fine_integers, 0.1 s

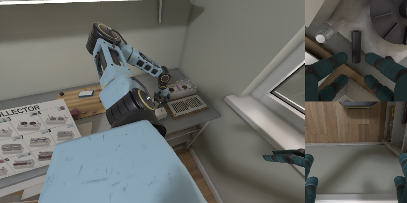R 411 -21 275, 0 0 -100, 0 100 0, 112, tips 19 -66 131, 19 66 131, -19 66 131, -19 -66 131. L 283 515 40, 4 4 -100, -68 73 0, 22, tips 18 19 131, 19 -19 131, -19 -19 131, -19 19 131. Base. Head 72 49. Camera 76 77 578, 20 63 -75, 95 -30 0
41071,-2119,27488,-2,-31398,15,11170,1856,-6584,13116,1857,6568,13122,-1857,6569,13122,-1857,-6569,13122,28301,51531,3963,-11290,28780,303,2236,1833,1943,13091,1857,-1913,13083,-1857,-1933,13137,-1857,1947,13127,0,0,0,12620,8510

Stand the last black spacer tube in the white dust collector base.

41078,-2114,27482,-1,-31402,17,11170,1856,-6583,13116,1857,6567,13123,-1857,6567,13123,-1857,-6567,13123,28258,51510,2621,-11304,28765,311,2248,1830,1995,13086,1857,-1849,13096,-1857,-1977,13130,-1857,1917,13130,-9,1,1,12615,8510
